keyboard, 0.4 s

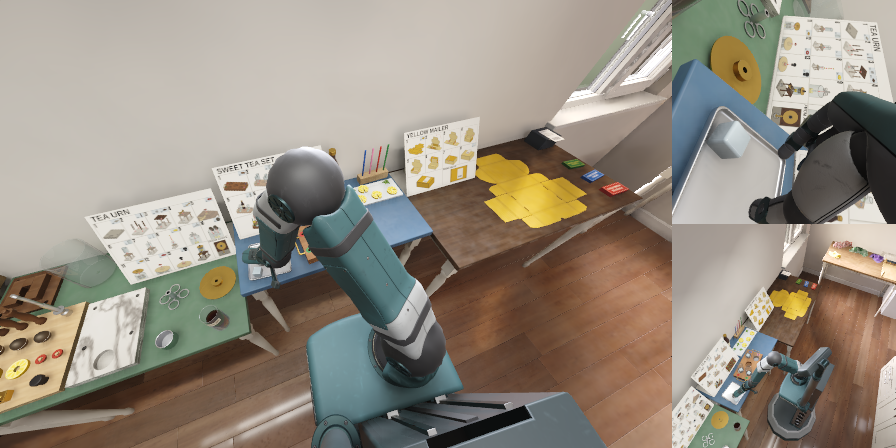R -263 718 388, 4 90 43, -99 -1 12, 29, tips 15 17 125, 15 77 126, 7 43 74. Base. Head -13 53. Camera 798, 0 80 61, 100 0 0

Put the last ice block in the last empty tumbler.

> a21 f20 s16 i2 q5 l1
